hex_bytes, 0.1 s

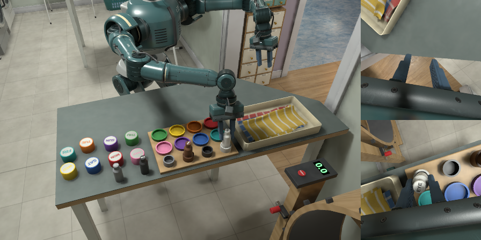R 149 741 732, 5 95 -30, -98 -1 -20, 29. L 357 678 1114, 18 97 -17, -70 25 67, 39. Base. Camera 822, -2 67 74, 100 2 0

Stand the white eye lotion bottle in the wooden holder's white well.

7F4802824800800800C85800800800800800800A57800800800
